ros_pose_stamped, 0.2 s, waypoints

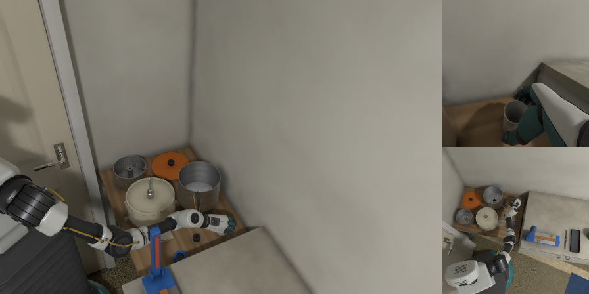R 586 -541 59, 54 4 -84, 35 -92 18, 73, tips 15 3 125, 21 91 126, 4 91 125, -12 92 122, -28 93 108. Base. Camera -327 -922 1390, 67 32 -67, 49 -87 8
pose: {position: {x: 0.5861, y: -0.5412, z: 0.0589}, orientation: {x: 0.939, y: 0.196, z: 0.281, w: 0.035}}
gripper: {position: 0.0727}
thumb: {thumb_x: 0.0147, thumb_y: 0.0030, thumb_z: 0.1247}
index: {index_x: 0.0210, index_y: 0.0908, index_z: 0.1257}
middle: {middle_x: 0.0041, middle_y: 0.0906, middle_z: 0.1254}
ring: {ring_x: -0.0124, ring_y: 0.0918, ring_z: 0.1217}
little: {little_x: -0.0279, little_y: 0.0925, little_z: 0.1081}
base: {forward: 0.0000, left: 0.0000, turn_left: 0.000}

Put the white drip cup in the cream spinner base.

pose: {position: {x: 0.5860, y: -0.5413, z: 0.0590}, orientation: {x: 0.939, y: 0.196, z: 0.281, w: 0.035}}
gripper: {position: 0.0520}
thumb: {thumb_x: 0.0147, thumb_y: 0.0130, thumb_z: 0.1247}
index: {index_x: 0.0210, index_y: 0.0808, index_z: 0.1257}
middle: {middle_x: 0.0041, middle_y: 0.0786, middle_z: 0.1254}
ring: {ring_x: -0.0124, ring_y: 0.0798, ring_z: 0.1217}
little: {little_x: -0.0279, little_y: 0.0805, little_z: 0.1091}
base: {forward: -0.0002, left: 0.0002, turn_left: 0.000}
